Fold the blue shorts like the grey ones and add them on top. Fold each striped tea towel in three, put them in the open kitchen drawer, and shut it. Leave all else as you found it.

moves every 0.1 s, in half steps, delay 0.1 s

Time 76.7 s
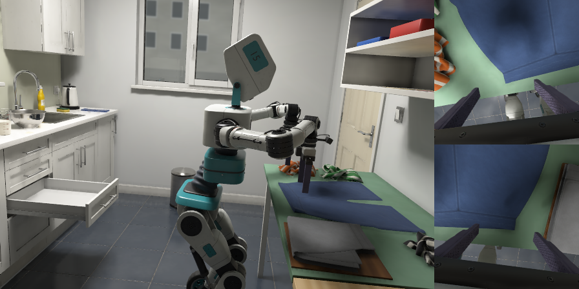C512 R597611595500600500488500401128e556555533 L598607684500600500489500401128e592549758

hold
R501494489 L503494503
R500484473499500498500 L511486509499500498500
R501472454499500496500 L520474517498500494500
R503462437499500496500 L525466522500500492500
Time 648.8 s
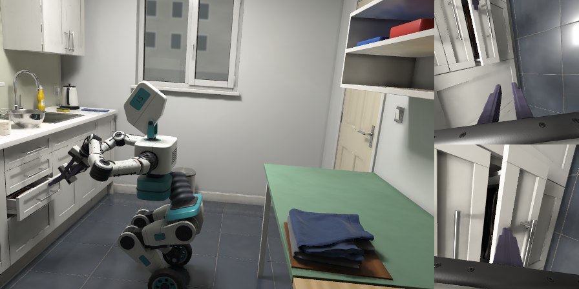C512 R239698791418556507556583496000e344624830 L305652700439579505579562493024e377617630

R470500503500500506500
R474500503499500504500
R478500502501500504500
R480500502501500504500
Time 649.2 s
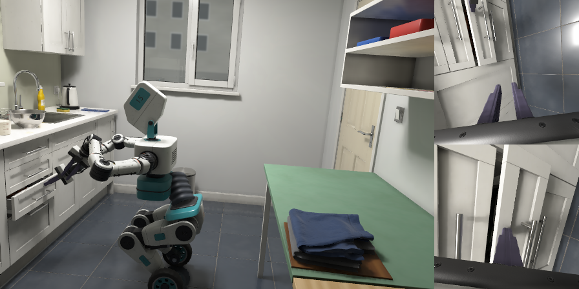C512 R232698792415553506552585496000e343627826 L305652700439579505579562493024e377617630

R484500501501500504500
R488500501
R492500500
hold
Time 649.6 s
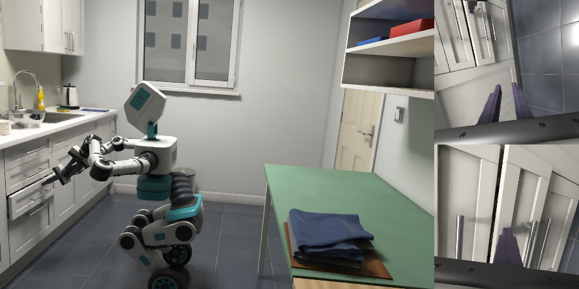C512 R229698792414551507551586496000e343629824 L305652700439579505579562493024e377617630

hold
hold
R494500502499500502500
R490500501
R486500502
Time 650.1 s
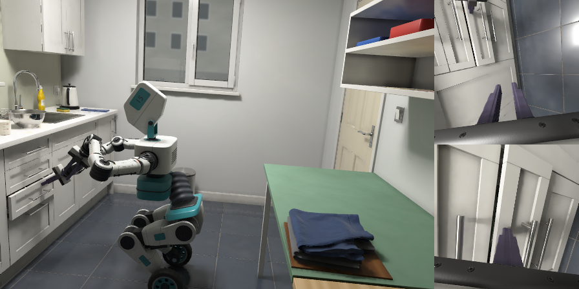C512 R229698792414550506550587496000e343630824 L305652700439579505579562493024e377617630

R486500502501502502500
R486500502
R485500500
R487502499
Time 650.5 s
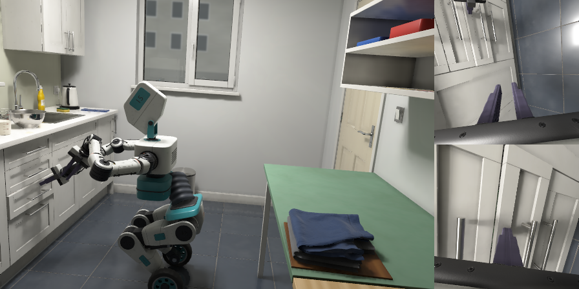C512 R225697792413549507549587496000e343633821 L305652700439579505579562493024e377617630

R490502501
R489500499
R491500498501500502500
R492500500
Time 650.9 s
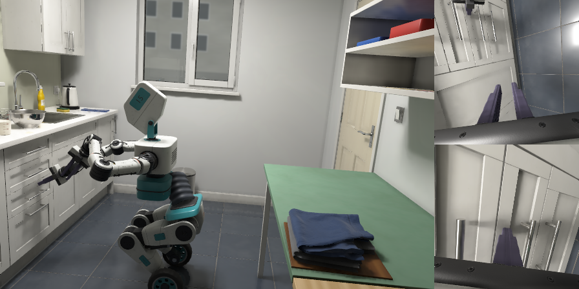C512 R223698792413549507549587496000e343635818 L305652700439579505579562493024e377617630

R492500502
hold
R494500502
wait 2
R510494499500500500500e500492521
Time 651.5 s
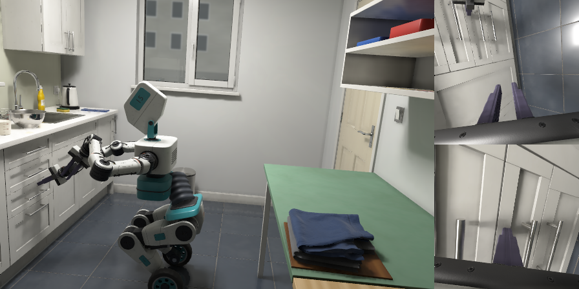C512 R223698792413549507549587496000e343635818 L305652700439579505578562493024e377617630

R529488498499500498500
R551480498499500496500
R568474497500500494510 L500500500500500500507
R571468502500500494500 L500500500
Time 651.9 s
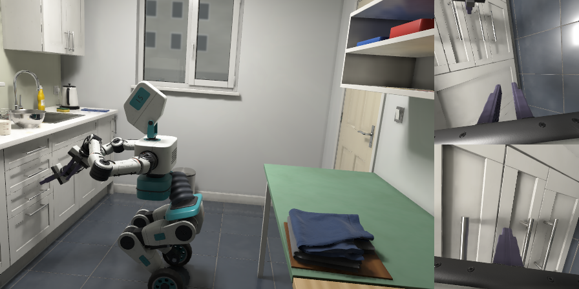C512 R231695792414550507550586496000e343627829 L305652700439579505579562493024e377617630

R569466507500500492519 L500500500500500500517
R566466512499500490500e516442549
R567464514499500490517e520442546 L500500500500500500524
R567464516500500492500e524446547
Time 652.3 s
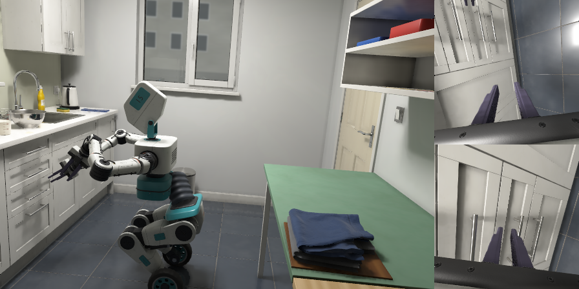C512 R245687794417555506555583496028e347615841 L305652700439579505579562493049e377617630

R567464516500500492510 L500500500500498500510
R567466516499502490500
R567464516499502490513 L500500500500500500510
R565464523499500490500
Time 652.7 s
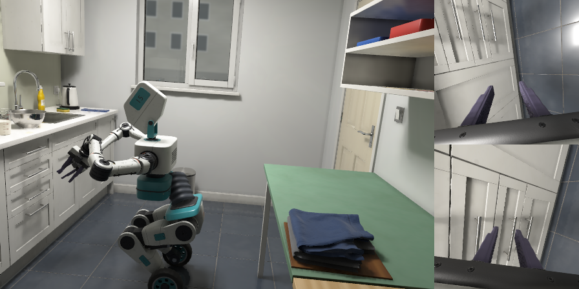C512 R260679797420560506560580495049e353605850 L305652700439579505579562494069e376617630

R563468530499500490514 L500500500500500500510
R564470534499500490500e539464541
R564468536500500492513e545460541 L500500500500500500511
R562468536500502492500e546468543
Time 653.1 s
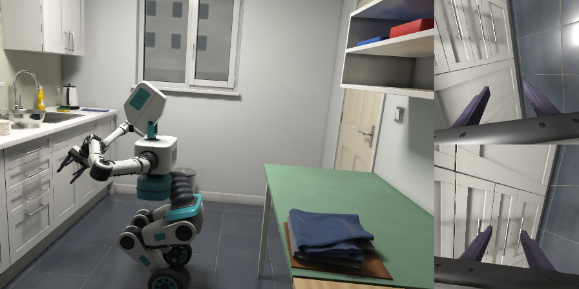C512 R274672803424565506565576495076e361597860 L305652700439579505579562494089e377617630

R562470534499502490514 L500500500500500500511
R562470534501500489500
R562468534501500489513 L500500500498500501510
R562468534499500490500
